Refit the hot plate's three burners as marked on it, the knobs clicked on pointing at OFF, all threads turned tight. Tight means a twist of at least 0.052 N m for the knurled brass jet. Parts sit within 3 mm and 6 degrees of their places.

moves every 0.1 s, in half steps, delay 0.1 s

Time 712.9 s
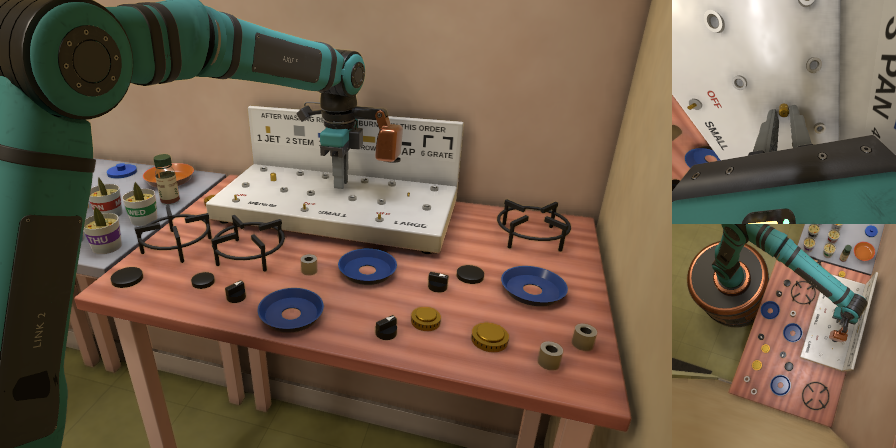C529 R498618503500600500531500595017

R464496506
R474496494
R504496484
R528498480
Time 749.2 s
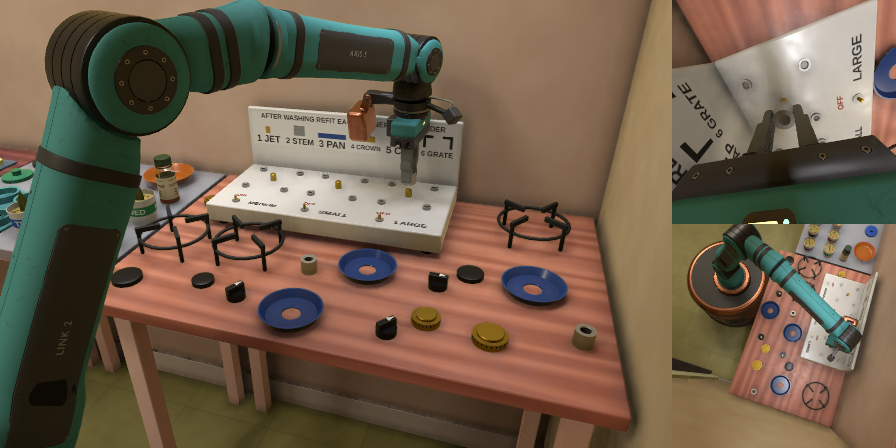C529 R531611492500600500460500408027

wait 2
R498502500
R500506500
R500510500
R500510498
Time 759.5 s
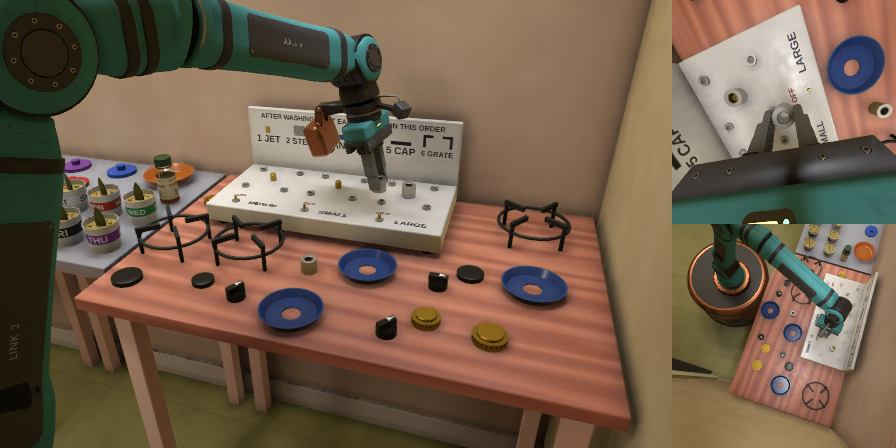C529 R514608481521597490457500410027

R417492603502482502500
R427500590502486502500
R444512566
R462520542500496500500
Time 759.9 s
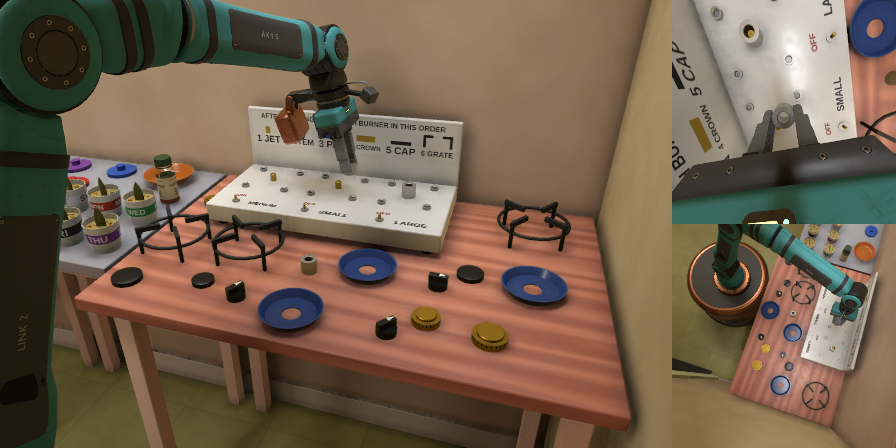C529 R501606498521597493467500406027

R480522522
R492520508
R498512502
hold
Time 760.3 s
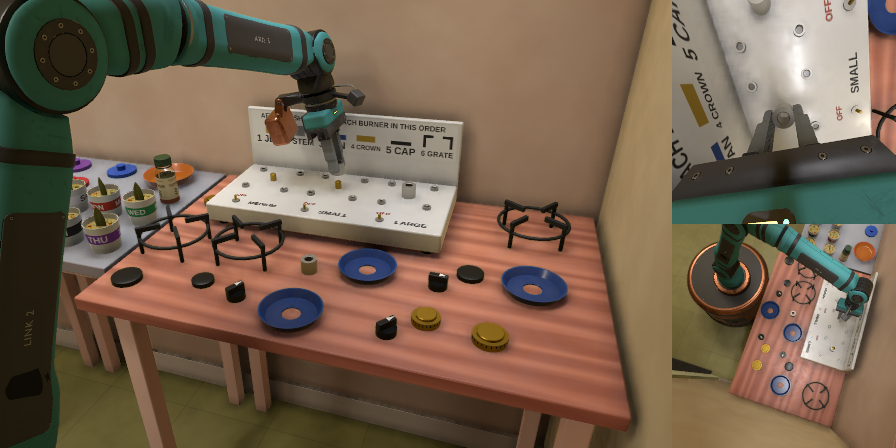C529 R496610504521597493469500405027

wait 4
R500498496
R502498496
hold
hold
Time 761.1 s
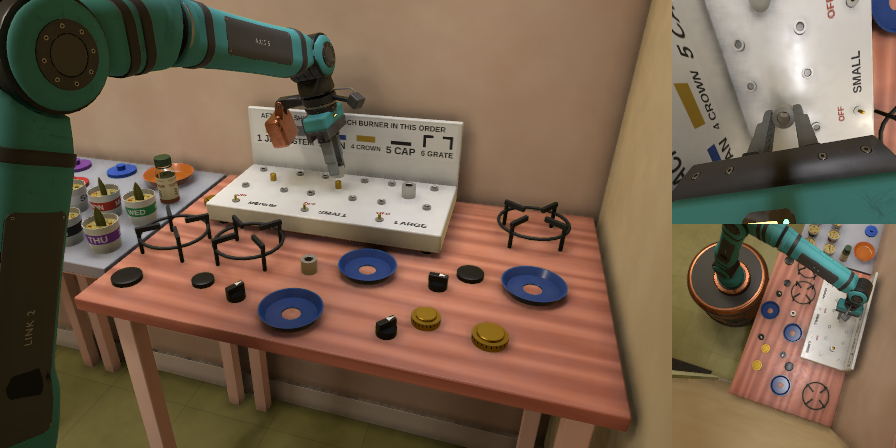C529 R496611504521597493469500405027

hold
hold
R500502498
R500506498
R500510498
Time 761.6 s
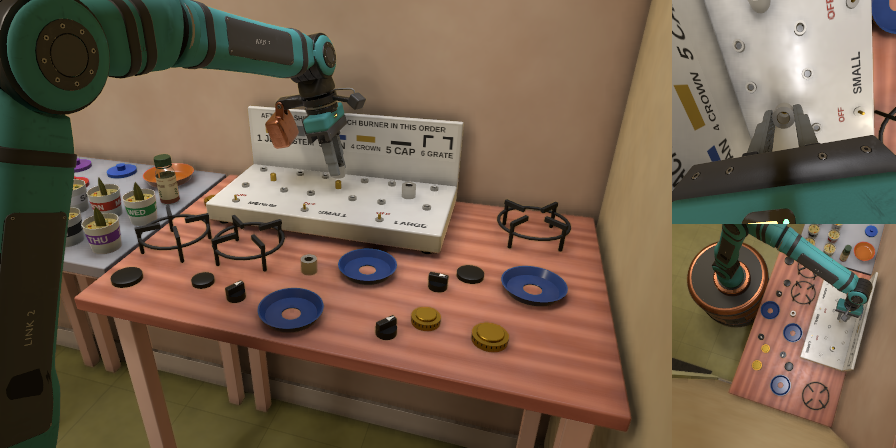C529 R496611504521597493469500405027

R500512498
R500510498
R500508498
R500506498
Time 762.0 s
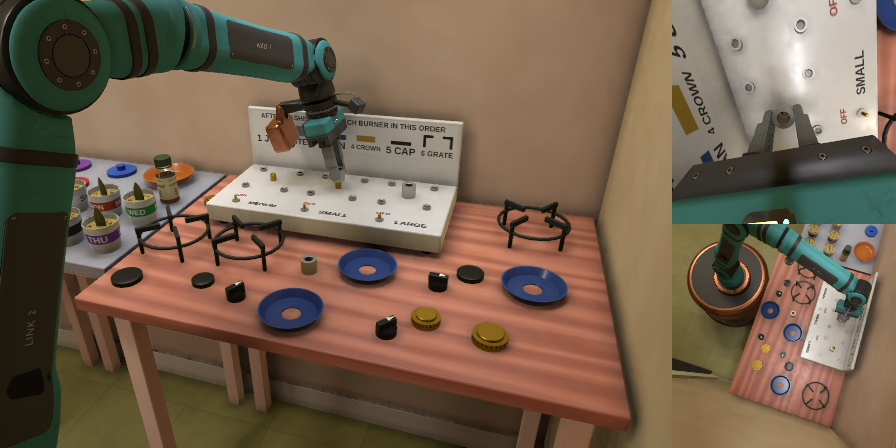C529 R496613504521597493469500405027

R500506498
R500510498
R500512498
R500514498
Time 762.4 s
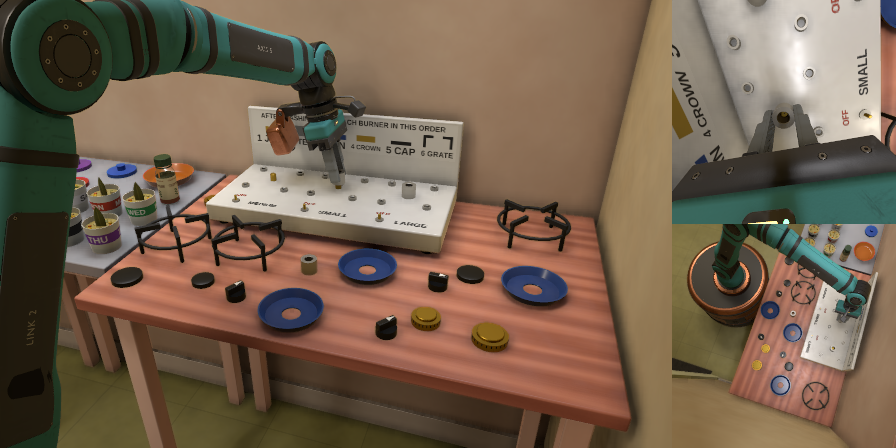C529 R496615504521597493469500405027

R500514498
R500514498
R500510498
hold
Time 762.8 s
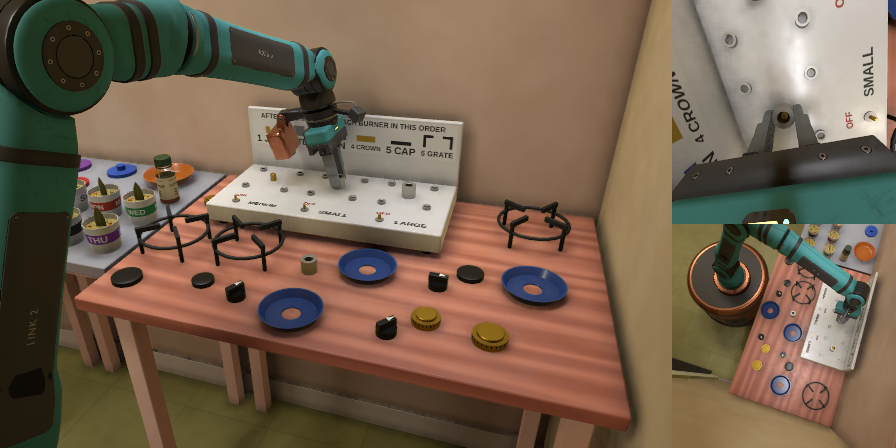C529 R496618504521597493469500405027

hold
R498502498500500500513
hold
hold
hold
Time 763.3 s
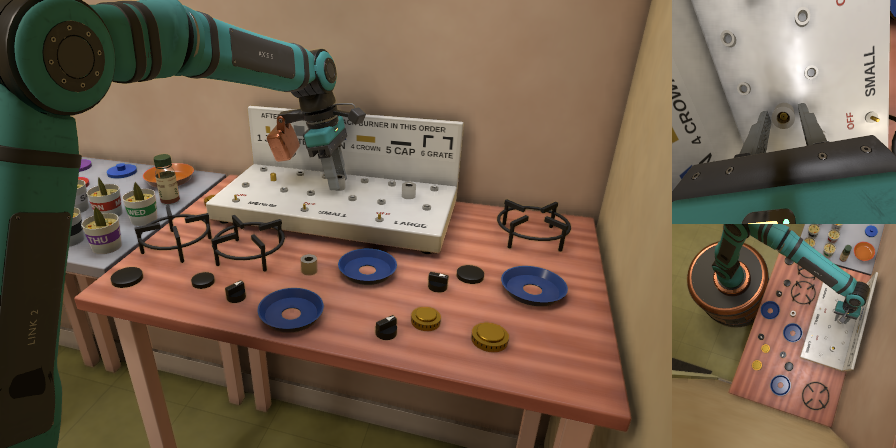C529 R496618504521597493469500405040

R500494498
R498484498
R496470498
R488446494502500502500
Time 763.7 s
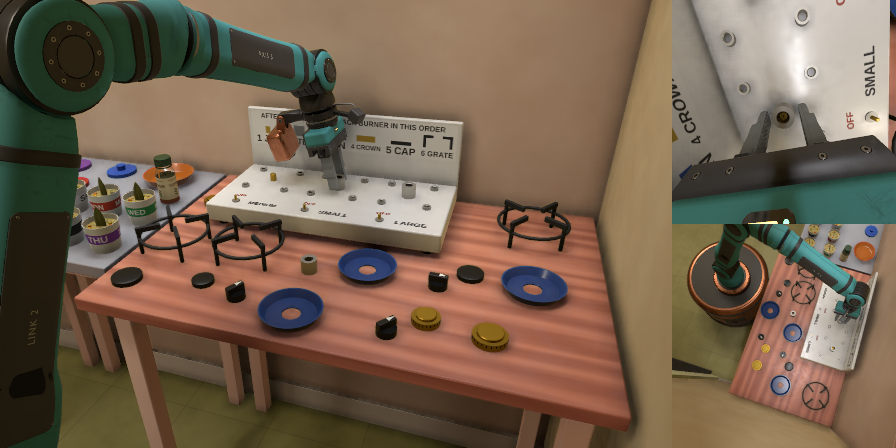C529 R496618504521597493469500405040

R480428486502500504500
R474420462502500506500
R470426436504500508500
R469452402504500512500
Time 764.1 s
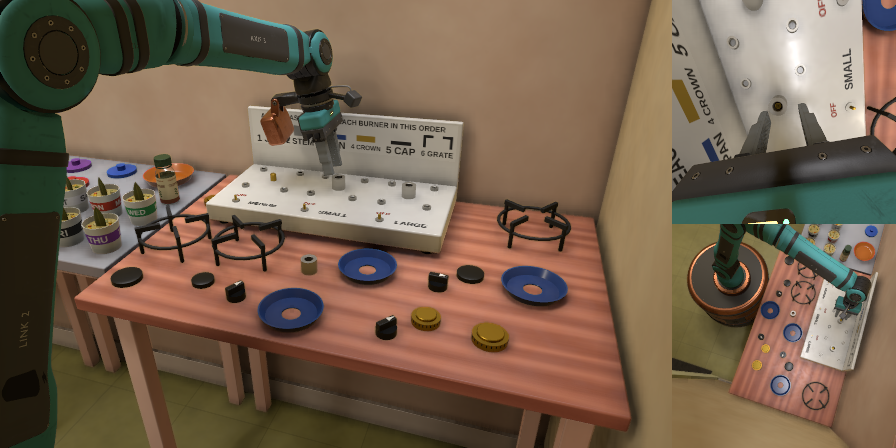C529 R493608501519598493469500405040

R469478376504500512500
R473506362504500514500
R475524358504502514500
R479534358504502514500
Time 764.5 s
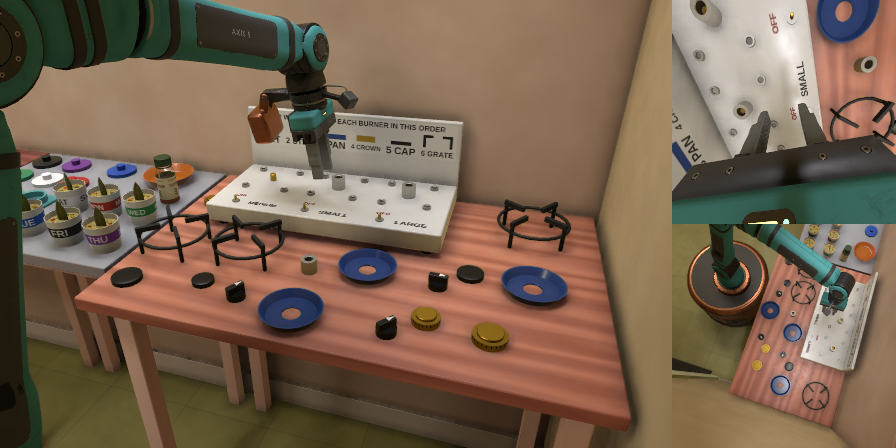C529 R488604483513599496469500405040

R479540358504502514500
R479544360504500514500
R479548364504500514500
R481550378502500512500
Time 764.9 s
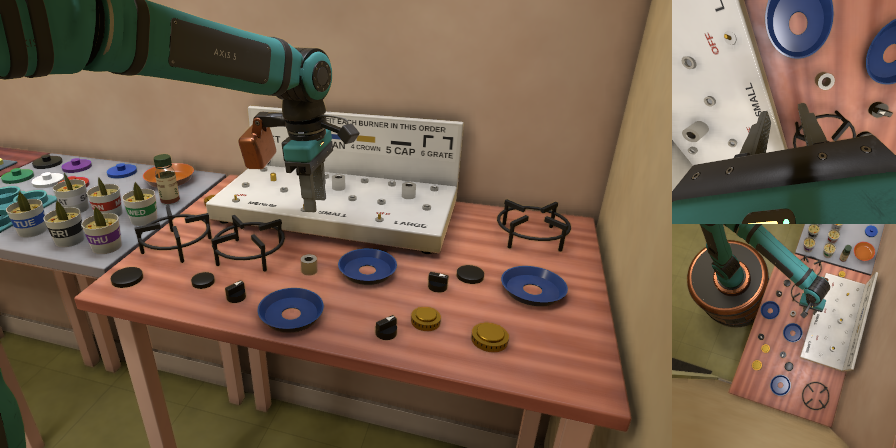C529 R485611461505600499468500405040

R485550398502502510500
R488546428
R492542454
R494532476
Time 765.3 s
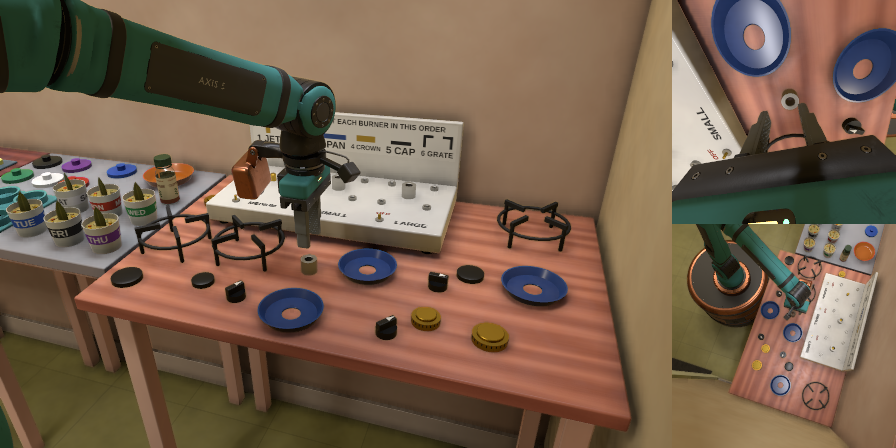C529 R483619445500600500468500405040

R498522490
hold
R500504498
hold
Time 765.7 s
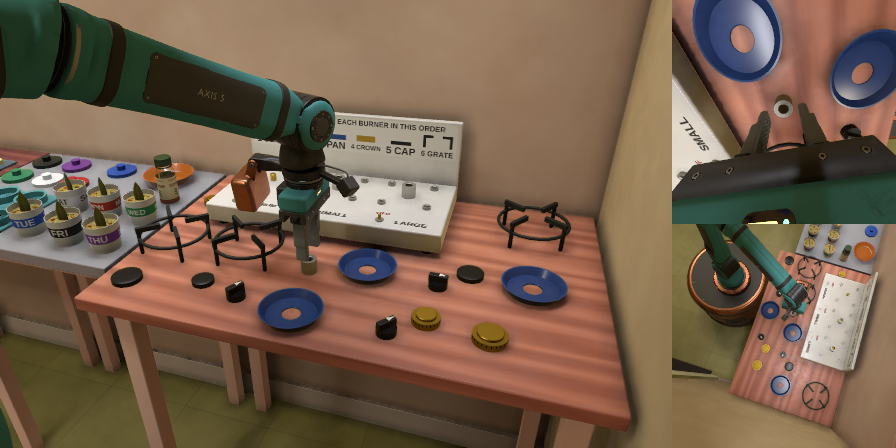C529 R483623443500600500467500405040

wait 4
R498498500
hold
hold
R498504500
R498512500
R498526500
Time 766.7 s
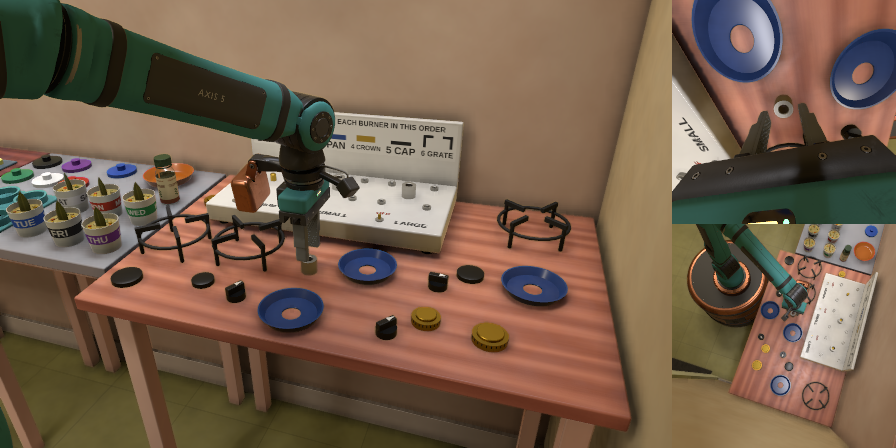C529 R483623443500600500467500405040

R498536500
R498536500
R498528500
R498516498
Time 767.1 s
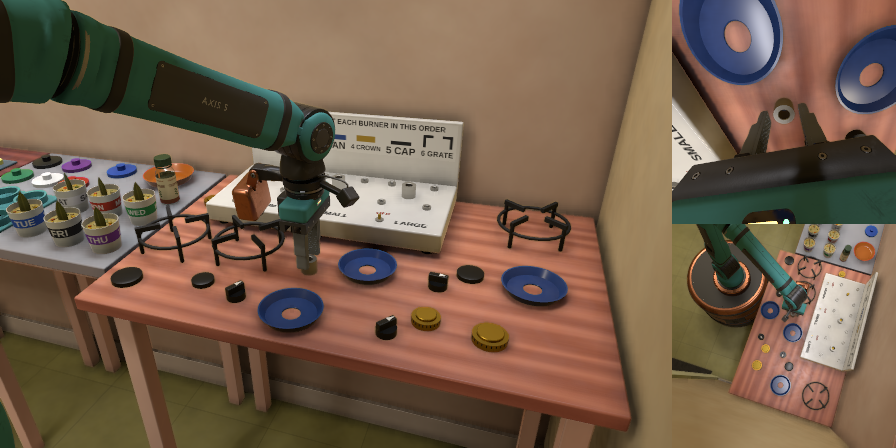C529 R483628444500600500467500405040

hold
hold
R500498500
hold
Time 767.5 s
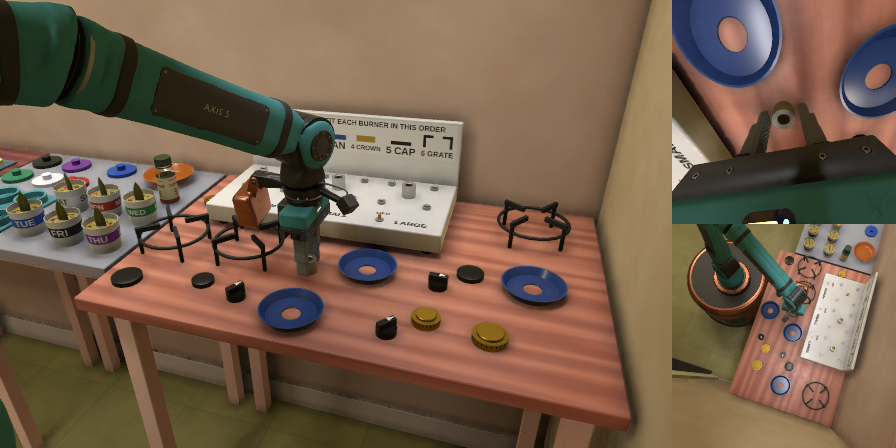C529 R483630444500600500467500405040

hold
R500498498500500500460
hold
hold
hold
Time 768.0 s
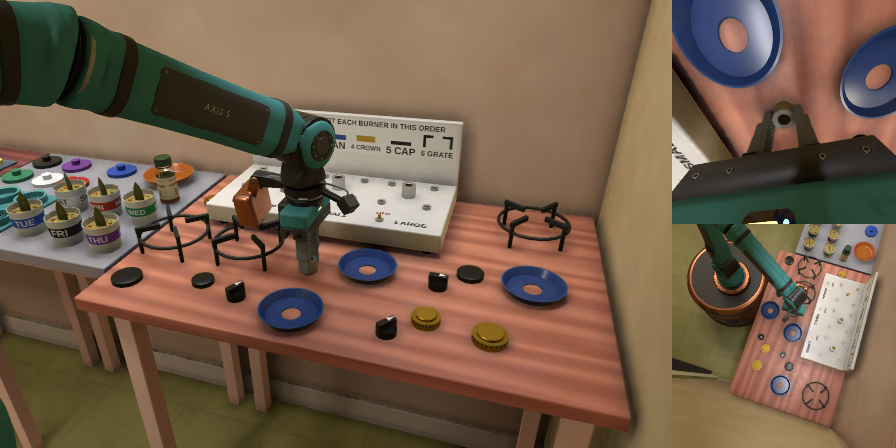C529 R483630444500600500467500405027

R498492500
R498482500
R496464506
R494446514
R486432536
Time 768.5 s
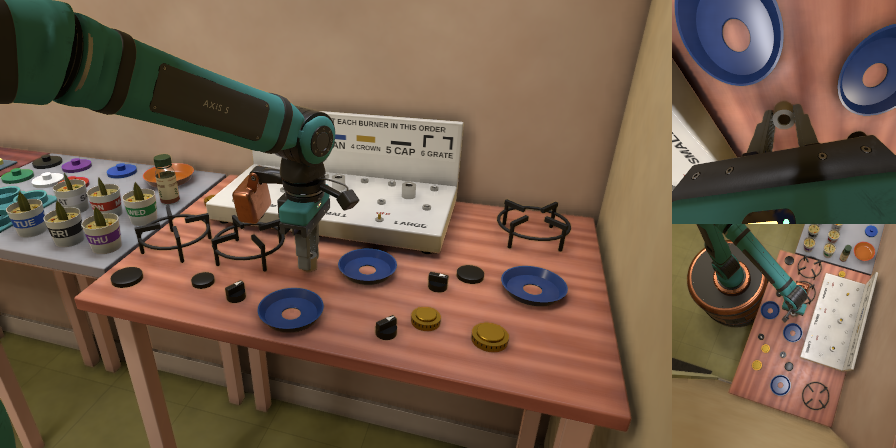C529 R483628444500600500467500405027

R476426566
R469430594500498500500
R463442614
R459452624
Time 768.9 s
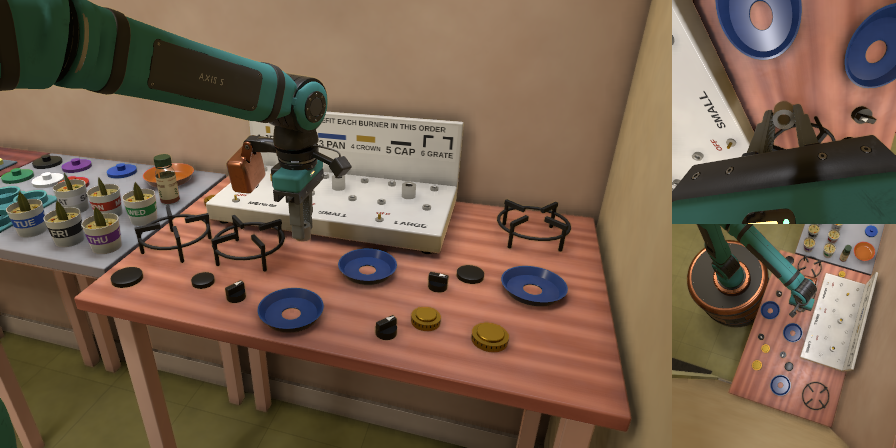C529 R479617454500600499468500405027

R457462630
R455468632
R455472632
R455474632
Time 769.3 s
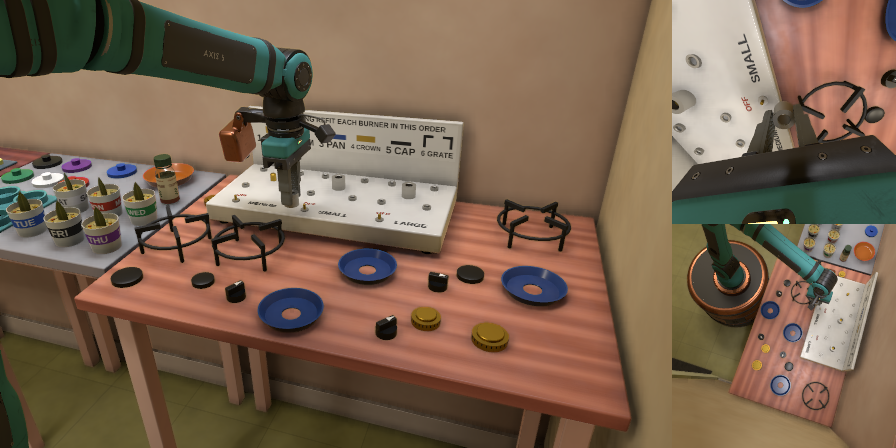C529 R473611475500600499468499405027

R457476632
R457478632502498500500
R457480630
R459486622
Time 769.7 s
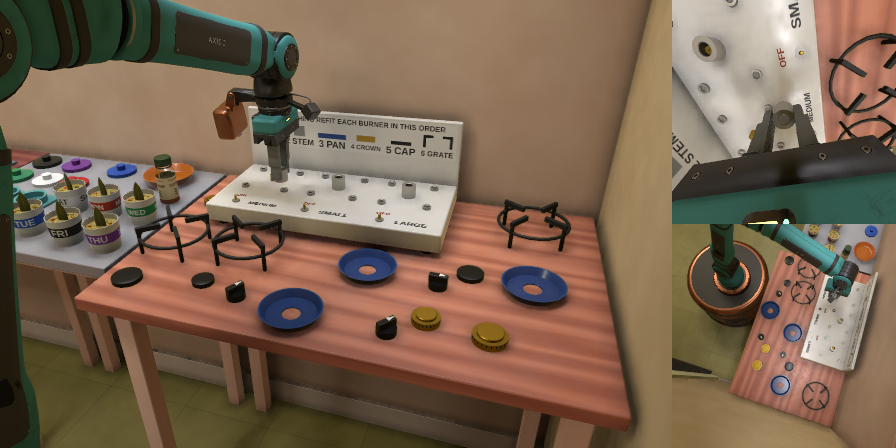C529 R466607496500600499468499405027

R463494608
R473506586
R480518558
R490522530
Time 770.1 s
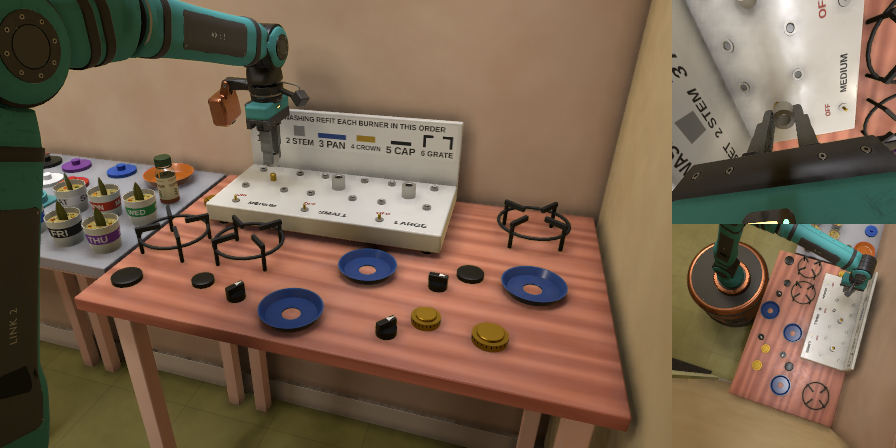C529 R460607513500600500469500405027

R496520512
R498512502
hold
hold
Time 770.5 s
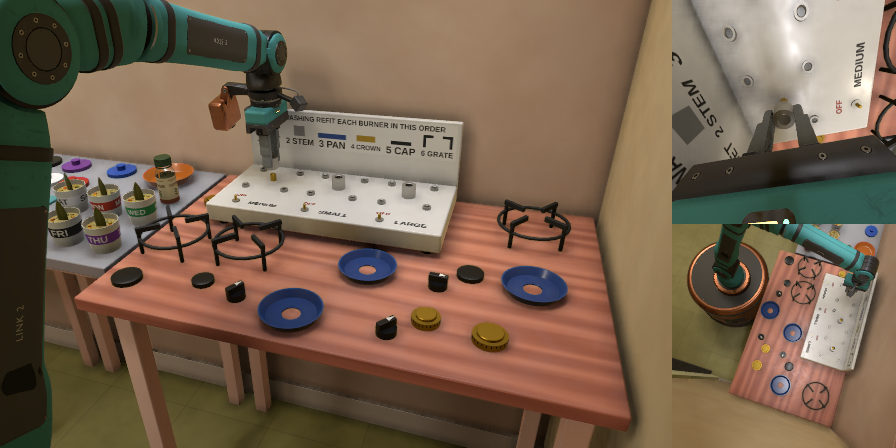C529 R459611516500600500469500405027

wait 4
R502496496
hold
hold
R502502496
R502506498
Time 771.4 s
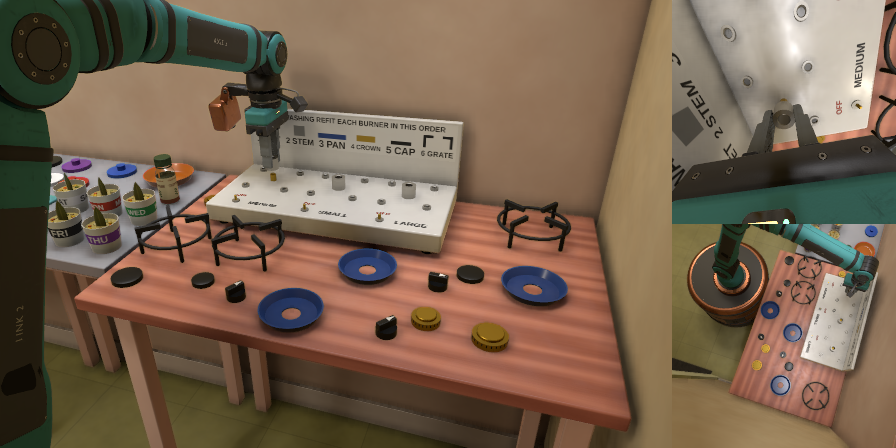C529 R460611516500600500469500405027

R502510498
R502510498
R500510496
R500508496
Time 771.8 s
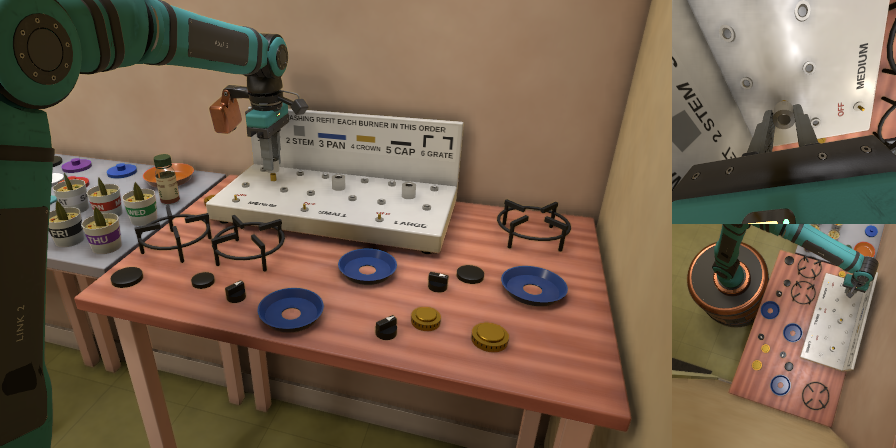C529 R460612516500600500469500405027

R500508496
R500506498
R500510498
R500512498
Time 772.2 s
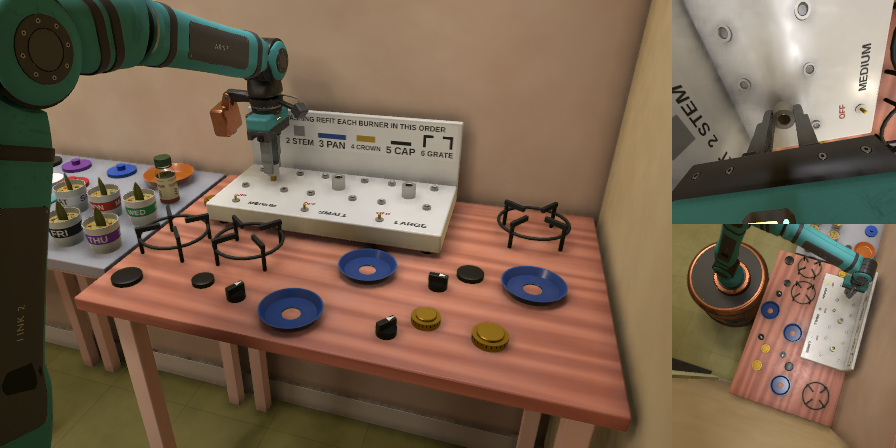C529 R460614515500600500469500405027

R500516498
R500514498
R500512498
R500508498
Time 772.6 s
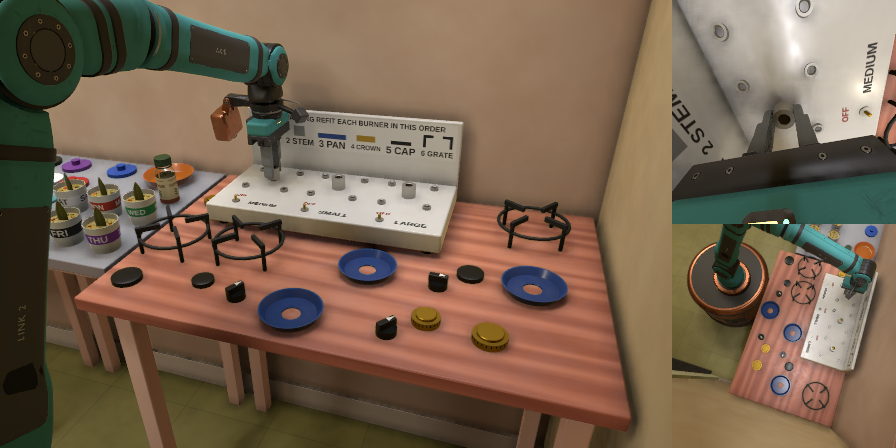C529 R460617515500600500469500405027

hold
hold
R502500498
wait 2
R500500498500500500540
